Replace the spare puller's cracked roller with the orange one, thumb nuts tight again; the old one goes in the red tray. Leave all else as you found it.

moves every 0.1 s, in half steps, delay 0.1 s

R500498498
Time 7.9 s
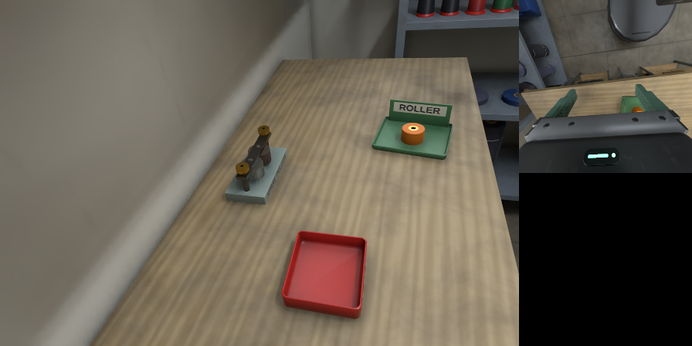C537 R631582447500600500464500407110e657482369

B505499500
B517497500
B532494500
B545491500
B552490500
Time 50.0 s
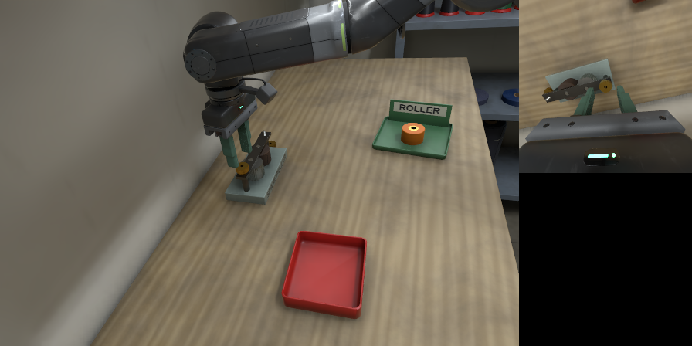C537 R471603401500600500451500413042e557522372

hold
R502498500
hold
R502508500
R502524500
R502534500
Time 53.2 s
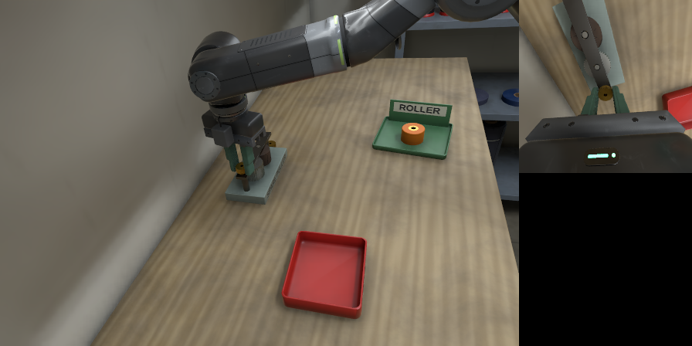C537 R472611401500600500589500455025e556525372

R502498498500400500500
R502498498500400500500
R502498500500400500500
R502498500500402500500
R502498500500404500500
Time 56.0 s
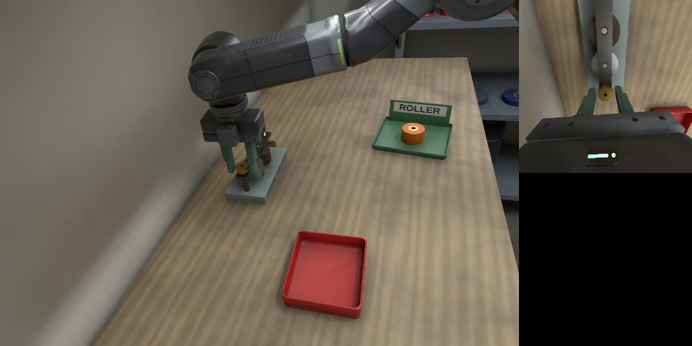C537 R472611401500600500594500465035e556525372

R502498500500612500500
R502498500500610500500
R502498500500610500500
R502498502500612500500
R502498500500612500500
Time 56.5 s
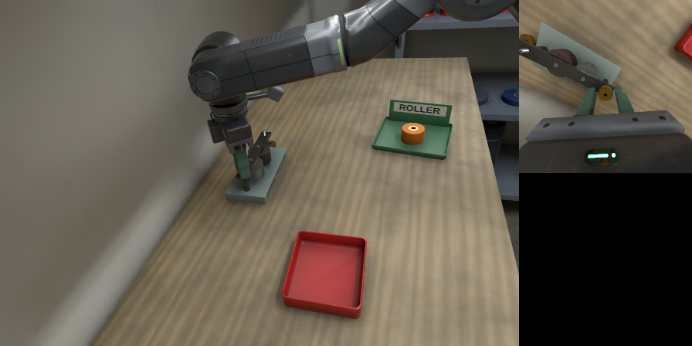C537 R471611401500600500516500401035e556525372

R502498500500610500500
R502498500500610500500
R502498500500612500500
R502500500500612500500
R502500500500610500500
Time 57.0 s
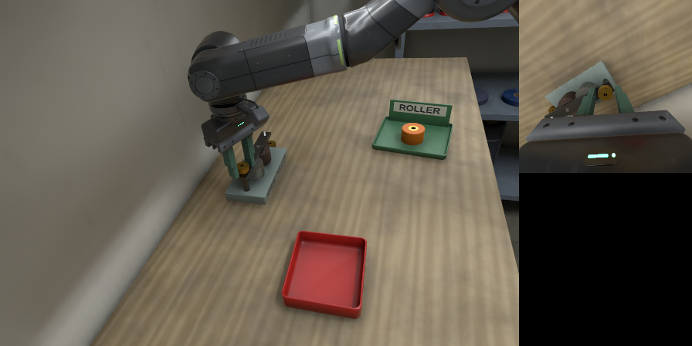C537 R471611401500600500423500437035e556525372

R502498500500610500500
R504496500500612502500
R504498500500612502500
R502498500500610500500
R500500502500610500500
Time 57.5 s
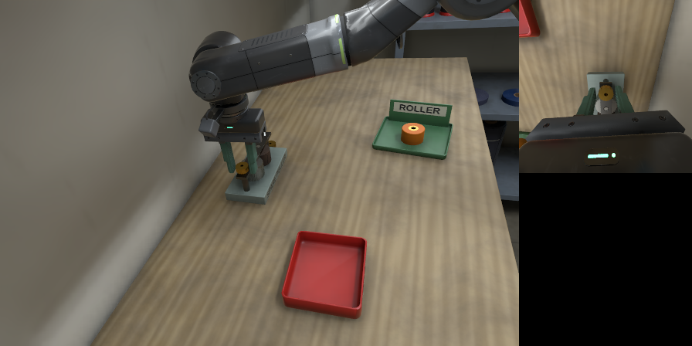C537 R472611401500600500406500535035e556524372

R502498500500612500500
R504498500500608500500
R502498500500590500500
R502498500500568500500
R502498500500538502500
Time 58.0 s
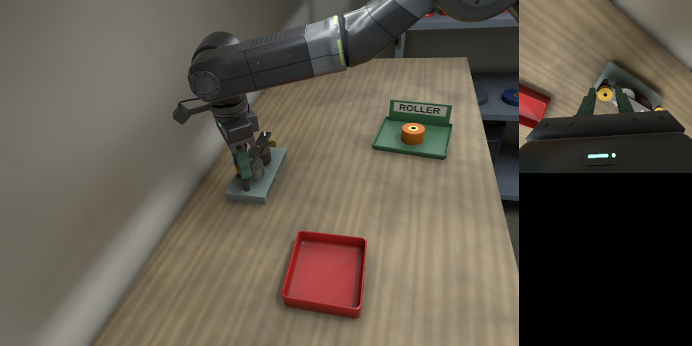C537 R471611401500600500473500596035e556525373

R502498500500514502500
hold
R502498500500500500465
hold
hold
hold
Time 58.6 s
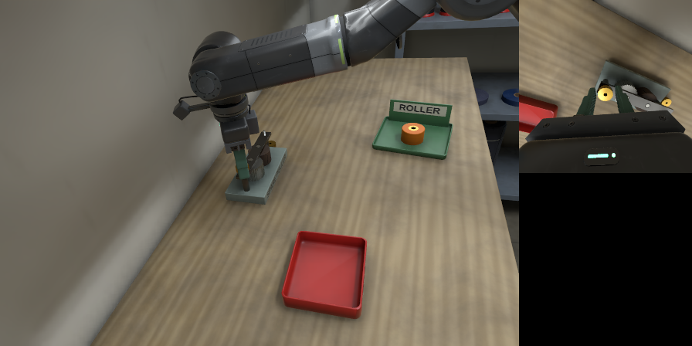C537 R472611401500600500484500599035e556525373

hold
hold
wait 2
R502498502500452500500
R502498502500406500500
R502498500500390500500
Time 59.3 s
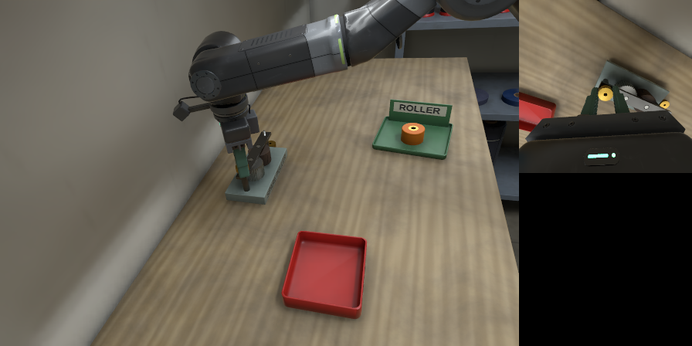C537 R472611401500600500471500596026e556525373

R502498500500390500500
R502498500500390500500
R502498500500388500500
R502498500500388500500
R502498500500390500500
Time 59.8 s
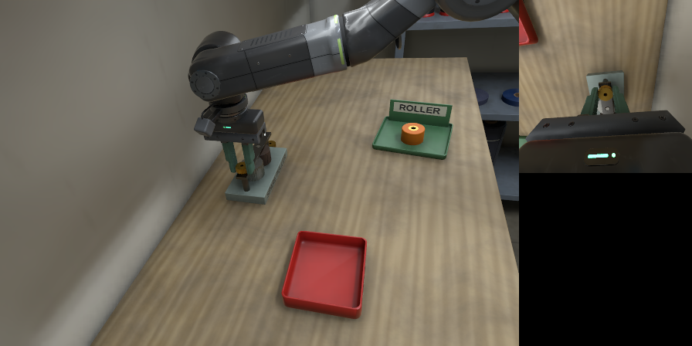C537 R472611401500600500403500523026e556525373

R502498500500390500500
R502498500500388500500
R502498500500388500500
R502498500500388500500
R502498500500388500500
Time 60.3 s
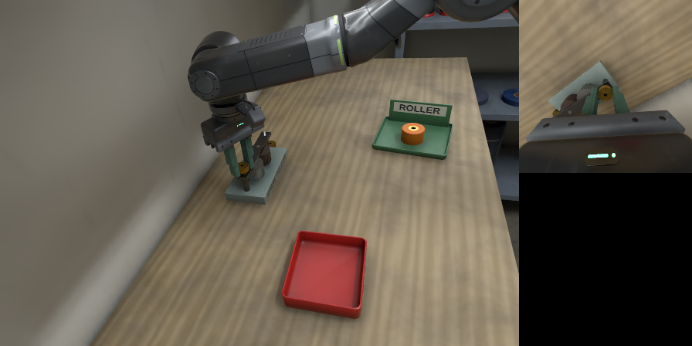C537 R471611401500600500431500428026e556525373

R502498500500390500500
R502498500500390500500
R502498502500388500500
R502498502500388500500
R502498502500390500500
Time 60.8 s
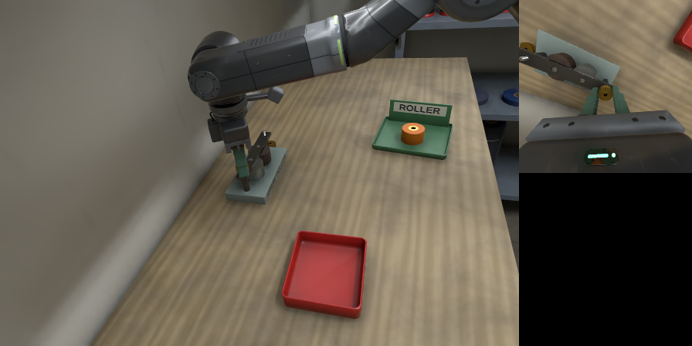C537 R471611401500600500528500404026e556525372

R502498500500390500500
R502498500500388500500
R502498502500388500500
R502498502500388500500
R502498502500390500500
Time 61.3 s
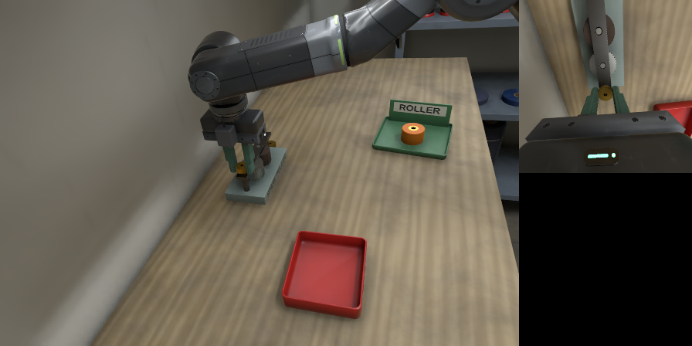C537 R471611401500600500597500476026e556525372

R502498502500390500500
R502498502500388500500
R502498502500392500500
R502498502500410500500
R502498502500432500510
